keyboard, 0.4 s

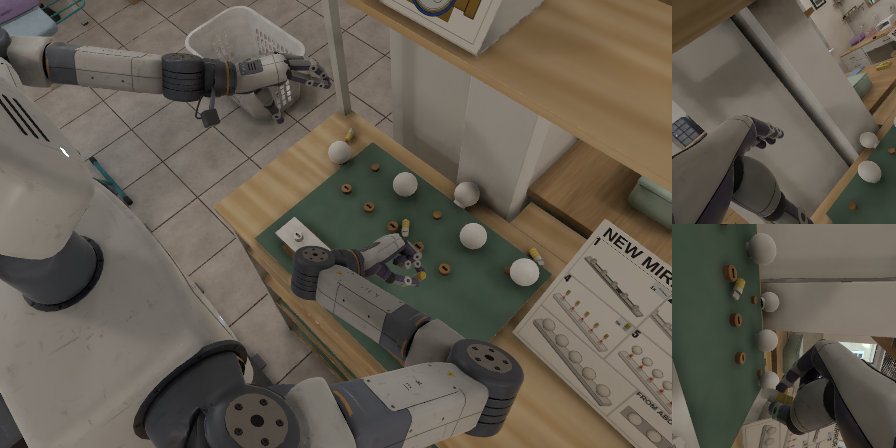R 48 902 426, 72 64 -27, 44 -12 89, 4, tips 15 32 125, 16 57 126, 7 44 66, -10 42 59, -22 41 54. L -150 718 716, 49 86 14, -83 51 -23, 96, tips 15 12 123, 21 -106 124, 4 -106 125, -13 -107 122, -28 -104 102. Base. Camera 1022, -10 85 52, 99 12 0

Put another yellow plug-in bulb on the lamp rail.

R> a42 f10 s26 k4 q20 l12 x4
